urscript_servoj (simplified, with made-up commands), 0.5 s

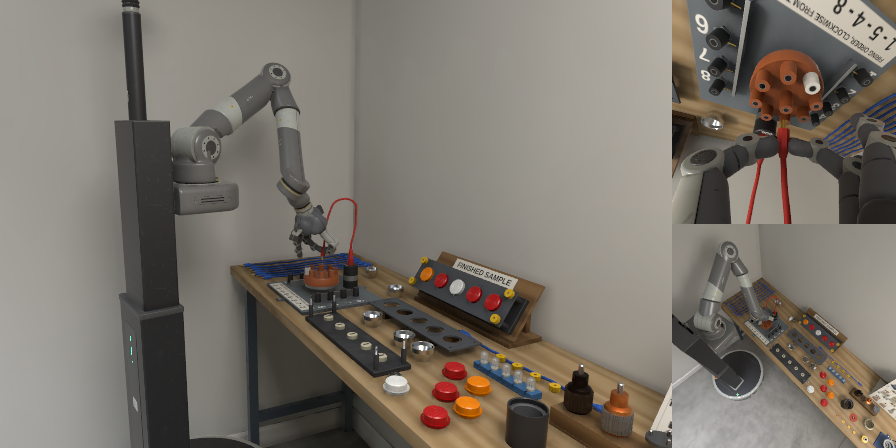R joints -21 53 -44 145 -30 -68 -39, 459 -93 136, 50 11 -86, -22 98 0, 8, tips 0 -18 157, 30 95 176, 0 14 159, -30 108 170. Torso joints 979. Base. Camera -526 -1517 558, 58 80 -18, 81 -59 1
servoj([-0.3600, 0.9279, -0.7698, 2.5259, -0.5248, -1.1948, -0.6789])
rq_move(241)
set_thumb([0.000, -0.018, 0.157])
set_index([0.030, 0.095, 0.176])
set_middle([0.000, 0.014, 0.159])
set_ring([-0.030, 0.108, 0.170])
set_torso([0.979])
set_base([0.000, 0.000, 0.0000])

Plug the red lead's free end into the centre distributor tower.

servoj([-0.3426, 0.9573, -0.7422, 2.5180, -0.4881, -1.2138, -0.6916])
rq_move(255)
set_thumb([0.000, 0.001, 0.146])
set_middle([0.000, -0.016, 0.139])
set_base([0.000, 0.000, 0.0002])
